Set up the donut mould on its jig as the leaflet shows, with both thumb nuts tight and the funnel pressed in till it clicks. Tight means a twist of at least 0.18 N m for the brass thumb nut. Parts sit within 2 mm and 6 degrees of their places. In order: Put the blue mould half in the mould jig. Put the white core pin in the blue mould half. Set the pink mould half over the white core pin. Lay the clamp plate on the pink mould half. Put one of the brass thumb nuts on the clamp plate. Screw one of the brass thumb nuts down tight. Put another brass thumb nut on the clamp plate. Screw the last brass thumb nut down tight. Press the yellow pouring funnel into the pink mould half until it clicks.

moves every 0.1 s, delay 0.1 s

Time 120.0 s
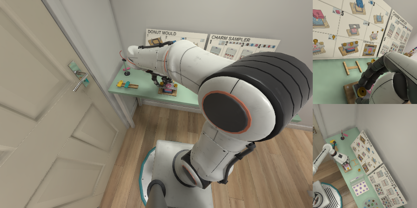C556 R510624382506600504586493550030t521540676i534592678m509592678r486557593l470556585e532526276

hold
Rt500502500i500497500m500497500
Rt500504500i500495500m500495500
Ri500495500m500495500
Rt500503500i500495500m500495500
Rt500503500i500495500m500495500
Rt500503500i500499500m500495500
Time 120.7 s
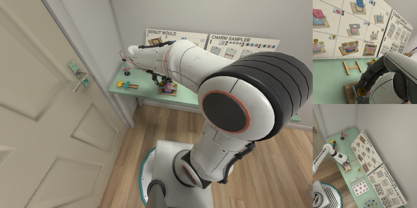C556 R510624382506600504586493550019t522545677i534585679m509585678r486557593l470556585e532526276

Rt500505499i499496499m499497499
Rt501518494i498490496m499492495r500500497l500500497
Rt503530489i497483494m499486493r500500496l501500496
Rt503533487i497482493m499485492r500500496
R501499499500501500500t502533487i497481493m499484493r500500496l501501496
R501499499500508500500r500500496
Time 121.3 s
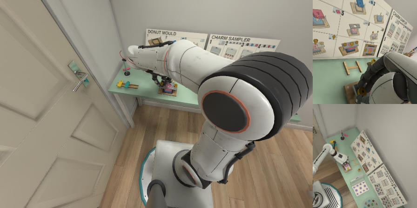C556 R510625382505600504587493549015t523548676i534584678m508583677r486557588l470556580e532526277

R501499499500515500500r500501496l500501497
R501499499499522500500r500501496l500501497
R501499499499527500500
R501499500499530500500t505532488r499501496l500501497
R502499500499530500500
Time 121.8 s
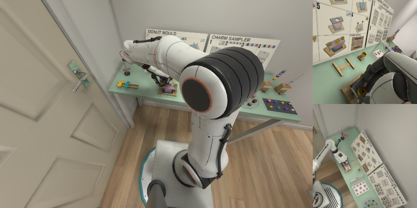C556 R509624382506600501599494509013t517549675i535582678m508583677r486558583l470558575e525531289

R502499499499530500500t509532488r499501497l500501497
R502499499500530500500t510532488r500502498l500501498
R502499499500530500500
R502499499499530500500
R503500499499530500500t511532488r499502500
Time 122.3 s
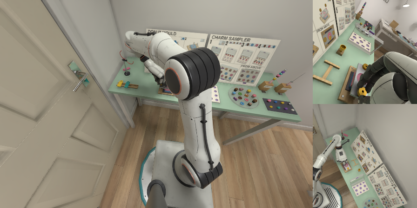C556 R509624382506600497588493453013t516548675i535582677m508583677r486560579l469559572e520540305

R503500499499529500500
R502499498500524501500t514533488
R502500498500518501500
hold
R501499498499503500500t517533487
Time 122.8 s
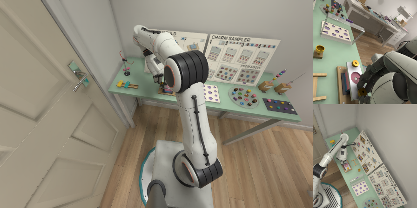C556 R510625382504600495565493425012t514548675i535581677m508583677r485561580l469559572e521545313

hold
hold
Rt514525492i496488496m500488495
Rt504509498i498496499m500496498
Rt499500500i500501500m500501500
Rt500499500
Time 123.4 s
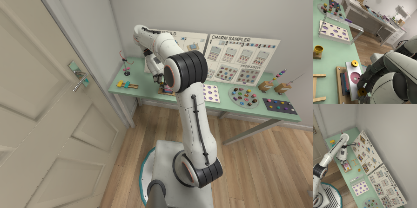C556 R510624382505600494565493424015t514547676i535582678m508584678r485561580l469559572e521546313

R501500498t501499500i500502500m500502500
Rt501498500i500502500m500502500
Rt502495500i500507500m500506500r500499502l500499502
Rt505492500i500511500m500507500r500500505
Rt506495501i499511500m500506500r500497508l501497507
Rt504499501i498507500r500499504l501499504
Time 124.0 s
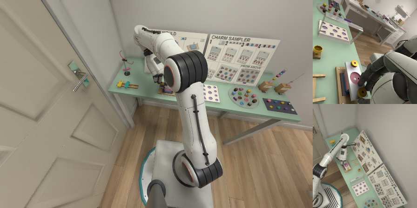C556 R510625382505600494564492424032t518539676i535592678m508592678r485561583l468558574e521546314

Ri499501500r501496506l502497505
R501498499t501501500i500498500r500497505l501498504
R501497499501498500500
R501498499501489500500t501500500r500500503l501500502
R500499498500480500500r500501502l501501502
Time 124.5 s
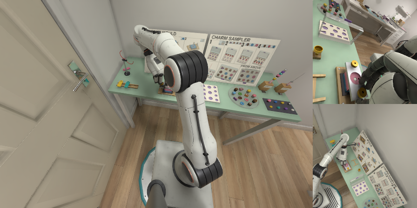C556 R510624382505600495567493426033t521539677i534594678m508593678r486556592l470554582e521545312

R499499498500476500500
R500498499500474500500l500501502
R501498499500474500500
R500499498501475500500
R500499498501475500500
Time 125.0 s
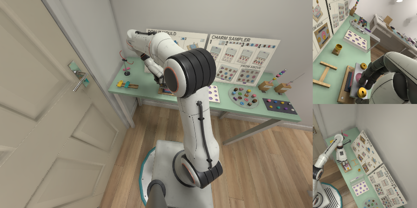C556 R510625382506600497593493465033t521539677i534594678m508593678r486557594l470556585e521537301

R500498498500475500500
R500498498500475500500
R500499498501477500500
R501499498501486500500
R500498499501495500500
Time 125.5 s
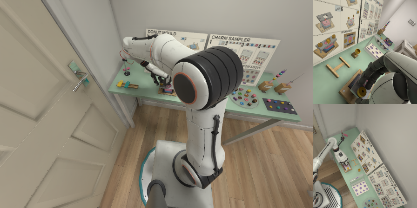C556 R510625382507600500599493509033t521539677i534594678m508593678r486557594l470556585e525531289

R500499500
hold
hold
hold
R502499499
hold
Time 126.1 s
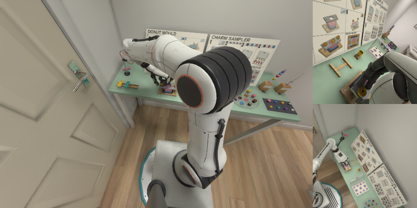C556 R510625382507600500599493511033t521539677i534594678m508593678r486557594l470556585e525531289

hold
R501499499
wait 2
Rt500505500i500497500m501496500
hold
Rt500505500i500497500m500496500
Rt500504500i500497500m500495500
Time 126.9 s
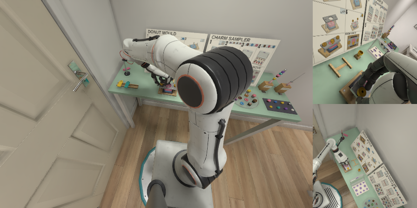C556 R510625382507600500599493511025t521544677i534591678m509589678r486557594l470556585e525531289

Rt500499500i500497500
Rt500499500i500496500m500495500
Ri500496500m500495500
Ri500496500m500495500
Ri500496501m500501500
